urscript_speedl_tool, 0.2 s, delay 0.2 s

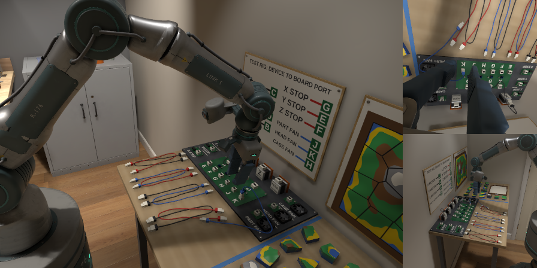R 119 488 644, -10 98 15, -31 -17 94, 29. Base. Camera 628, 2 49 87, 100 -5 0

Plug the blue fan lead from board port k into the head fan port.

speedl(in_tool([0.074, -0.083, 0.095, -0.32, 1.10, 0.50]), a=5)
rq_move(174)
set_base([0.000, 0.000, 0.00])
